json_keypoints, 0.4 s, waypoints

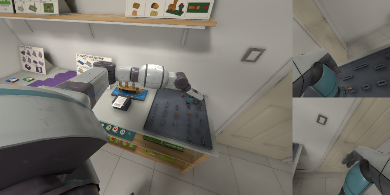R 648 -246 497, 0 0 -100, 100 0 0, 119, tips 21 -14 152, 30 130 154, 6 130 155. L 744 176 88, 4 -9 -100, -69 72 -9, 14, tips 21 -34 154, 23 -83 155, 9 -54 93. Base. Head 48 44. Camera 174 61 639, 49 53 -69, 74 -68 0
{"right": {"points": [647.8, -246.2, 616.5, 578.4, -246.1, 496.5, 717.4, -245.9, 496.5], "thumb": [21.3, -13.6, 151.9], "index": [30.0, 129.6, 153.6], "middle": [5.7, 130.3, 154.5]}, "left": {"points": [738.7, 186.7, 207.4, 732.2, 188.8, 86.3, 755.6, 164.1, 89.5], "thumb": [20.9, -33.9, 153.7], "index": [22.8, -82.8, 155.2], "middle": [8.8, -54.2, 92.6]}, "base": [0.0, 0.0, 0.000], "head": [0.829, 0.767]}

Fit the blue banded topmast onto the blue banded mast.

{"right": {"points": [648.2, -246.5, 615.9, 578.8, -246.6, 495.8, 717.8, -246.6, 495.9]}, "left": {"points": [738.1, 186.5, 202.7, 733.6, 186.6, 81.9, 753.4, 165.8, 84.6], "thumb": [21.4, -38.4, 153.7], "index": [23.3, -77.7, 155.2], "middle": [8.8, -54.2, 92.0]}, "base": [-0.1, -0.1, 0.001]}
